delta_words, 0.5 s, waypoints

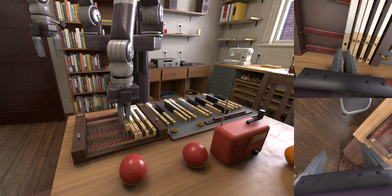R -448 45 661, 0 100 0, 96 0 -27, 94. L -78 244 422, 0 100 1, 92 0 38, 11. Base. Camera 341, 0 36 93, 100 -1 0

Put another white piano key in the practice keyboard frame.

R right 0 L down 20 tipaway 1 close 11 B500500500
